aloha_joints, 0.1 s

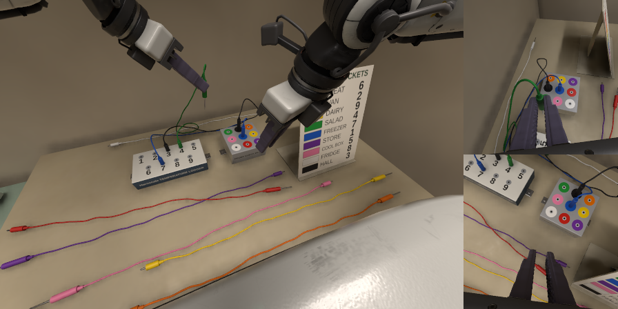R joints 140 57 -116 134 -73 75 53, 363 -190 1033, 27 10 -96, 34 -94 -1, 18. L joints 112 18 -95 79 -64 57 -9, 548 -86 1109, 23 -59 -77, -93 -36 0, 12. Torso joints 337. Base. Camera 143 -27 1302, 61 -22 -76, -34 -94 0
[1.948, 0.317, -1.649, 1.381, -1.124, 0.999, -0.163, 0.09, 2.436, 0.995, -2.021, 2.344, -1.269, 1.307, 0.917, 0.14, 0.337, 0.000, 0.000, 0.000]

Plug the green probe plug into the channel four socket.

[2.002, 0.197, -1.788, 1.441, -1.327, 0.769, 0.283, 0.00, 2.422, 1.034, -2.041, 2.368, -1.292, 1.316, 0.895, 0.14, 0.337, 0.000, 0.000, 0.000]
